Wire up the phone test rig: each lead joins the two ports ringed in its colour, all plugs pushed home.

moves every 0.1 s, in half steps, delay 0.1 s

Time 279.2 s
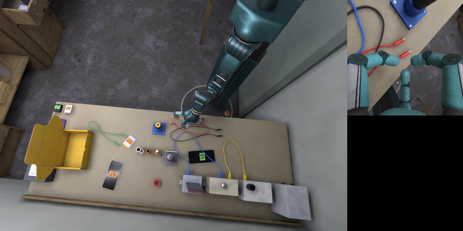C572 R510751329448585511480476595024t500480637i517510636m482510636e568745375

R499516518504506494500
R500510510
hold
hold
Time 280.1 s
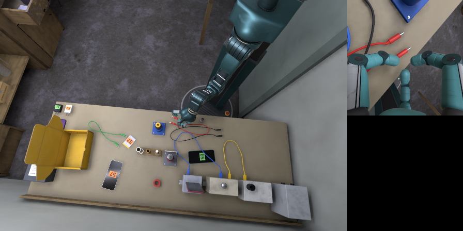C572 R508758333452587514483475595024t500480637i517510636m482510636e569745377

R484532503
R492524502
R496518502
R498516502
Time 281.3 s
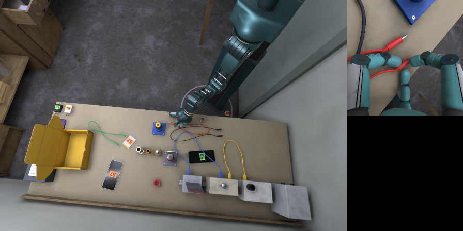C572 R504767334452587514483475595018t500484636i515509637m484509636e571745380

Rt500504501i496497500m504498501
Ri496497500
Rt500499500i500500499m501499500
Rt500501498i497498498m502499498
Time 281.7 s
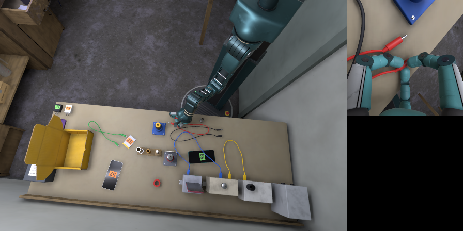C572 R504767334452587514483475595011t500487637i512507637m487507637e571745380

Rt500503497i496498497m504498496
hold
Rm505497497
R500498500i499499501
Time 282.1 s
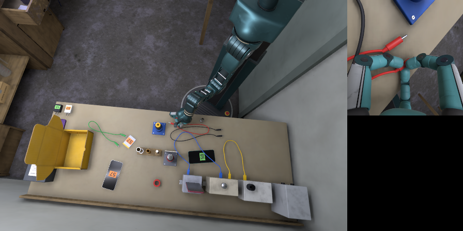C572 R504767334452587514483475595009t500487636i509505634m487507636e571745380

R500488500i500500501
R498478498i501501502m504497497
R500472498t500502498i502501502m503497497
R500472500m503497497
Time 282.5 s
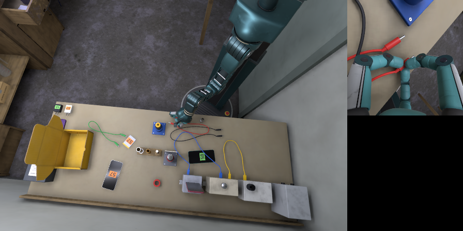C572 R504764333452587514483475595009t500487636i509505635m488507636e570745379

R500478502m503497497
R500488500m503497497
R500496500
hold
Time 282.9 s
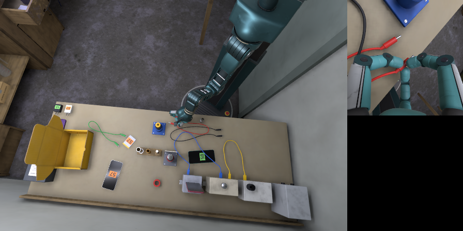C572 R504760334452587514483475595010t500487636i510506636m488507636e568745377

Rm503497497
Rm503497497
Rm503497497
Rm503497497
R500494500m503497497e500494500
R500482500m503497497e500482500
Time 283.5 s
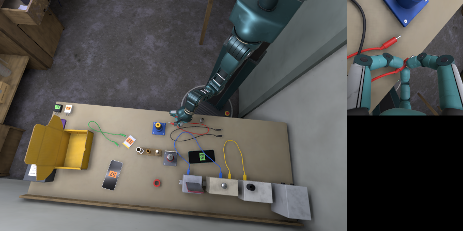C572 R504760334452587514483475595010t500487636i510506636m488507636e568745377

R500472500m503497497e502472502
R500464500m503496497e502462502
R500454500m503496497e500458500
R500446500m503496497e494456496
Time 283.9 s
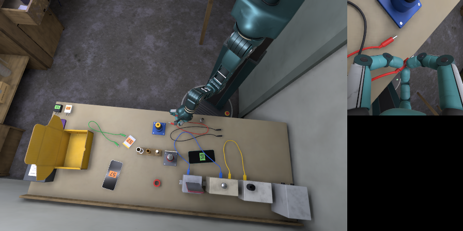C572 R504753334452587514483475595010t500487636i510506636m488507636e568739377

R500448500m503497497e496458496
R500454500m503497497e498458498
R500458500m503496497e500458500
R500460500m503496497e502458502
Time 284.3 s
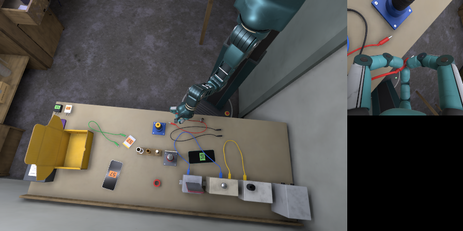C572 R504742334452587514483475595010t500487636i510506636m488507636e567730377

R500460500m503497497e502458502
R500458500m503497497e500458500
R500456500m503497497e500458500
R500456500m503496497e500458500
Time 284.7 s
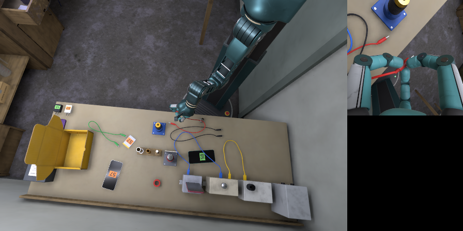C572 R504733334452587514483475595010t500487636i510506636m488507636e567721377

R500458500m503496497e500458500
R500458500m503497497e500458500
R500460500m503497497e500458502
R500460500m503497497e500458500
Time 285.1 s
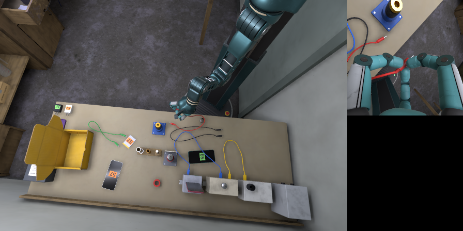C572 R504724334452587514483475595010t500487636i510506636m488507636e567712377

R500460500m503497497e500458500
R500458500m503497497e500458500
R500460500m503497497e502458502
R500462500m503497497e504458502
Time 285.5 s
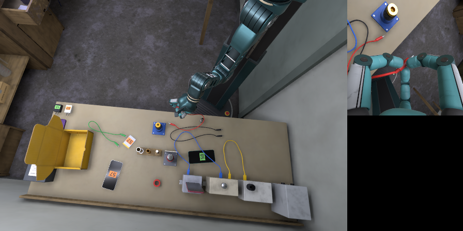C572 R504715334452587514483475595010t500487636i510506636m488507636e567703377

R500470500m503497497e506458506
R500480500m503497497e506472504
Rm503497497
Ri501499500m503497497
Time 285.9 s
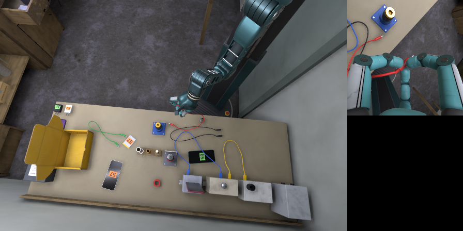C572 R504710334452587514483475595010t500487636i510506636m488507636e568694378

Ri501499500m503497497
Ri501499500m503497497
Ri500499500m503497497
Ri500499500m503497497
R500498500t500503498i500499500m504496497
R500494498500500502500t500504498i498498499m505495496
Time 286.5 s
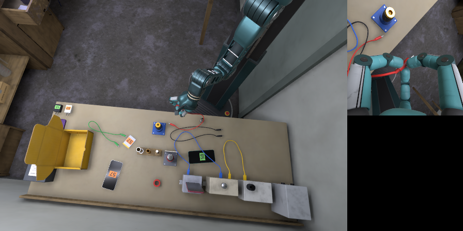C572 R504710334452587514483475595010t500487636i511506636m488507636e568694377

R500486494502500506500i498498499m505495496
R500478490504502512500i498498499m505495496
R498472488507502516500i499498499m505495495
R497464484509504520500i500499500m505495495
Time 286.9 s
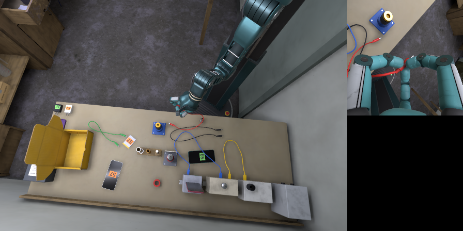C572 R503706332447583516485472595009t500487636i509505635m487507636e568694377

R497456480509504524500t500504497i500499500m505494495
R497450478511506528500i500499500m505494495
R495442476513506530500i500499501m506494495
R493438472513506532500i501499501m506494495
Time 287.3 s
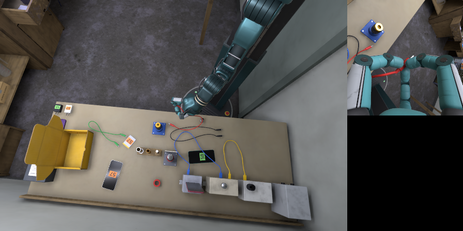C572 R502696328433570524495463593009t500487636i509505635m487507636e567694372

R493438472513506534500i501499501m506494495
R493436472513506534500i501499500m506494494
R493432472513506532500i501499501m506494495
R493428472513506530500i501499501m506494495
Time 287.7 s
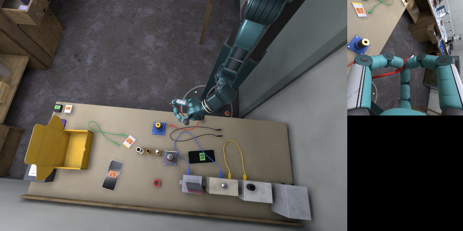C572 R500682323420550533509455589009t500487636i509505635m488507636e567692363

R491424470513504528500i501499501m506494494
R491420470513502528500i501499500m506494494
R493416468511502526500i501499500m506494494
R495410466511500522500i501499501m506494495
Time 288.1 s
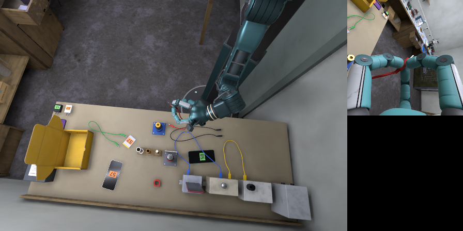C572 R498664316413529539521450584009t500487636i509505635m488507636e566688352

R499406464509498520500i501499501m506494494
R505408464509496518500i501499501m506494494
R511408462507496516500i501499501m506494495
R515416463506496512500i500499501m506494495
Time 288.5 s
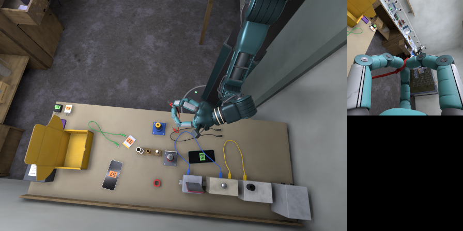C572 R499644309409514539527448581009t500487636i510506636m488507636e565681340

R517426467504494510500t500505497i500499500m506494494
R517440473504494508500t500505496i499498499m507493493
R517450477502496506500t500506496i498498499m508492493
R515462483i498497498m508492492
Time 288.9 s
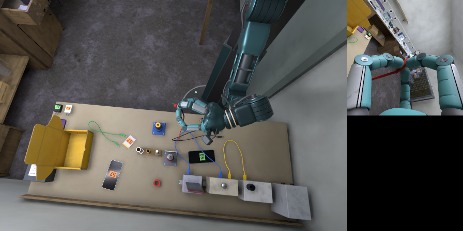C572 R502629302407507536528447580009t500487636i510506636m488507636e566673329

R512474488500496502500i499498499m507493493
R506486494t500504497i501499501m506494494
R502494498i502500502m506494495
Ri502500502m506494495
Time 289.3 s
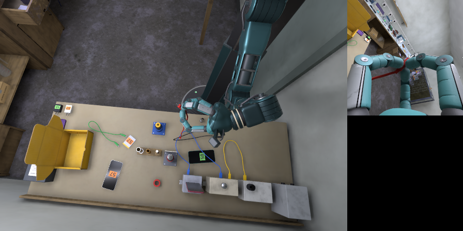C572 R504624300406505535527447581008t500487636i509505635m488507636e568670325

Rt500505497i501500501m506494494
Ri501499500m506494494
Ri500499500m506494494
Ri500499500m506494494
